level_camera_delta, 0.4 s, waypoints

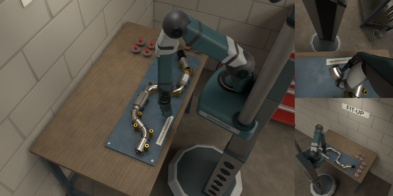R 84 1192 817, -21 80 56, 28 60 -75, 18, tips 15 23 124, 15 68 125, 6 45 62. Base. Camera 2162, 0 80 60, 100 0 0

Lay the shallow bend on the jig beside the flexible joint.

R551501612500570500486t502527492i504476492m500500500 B500500500
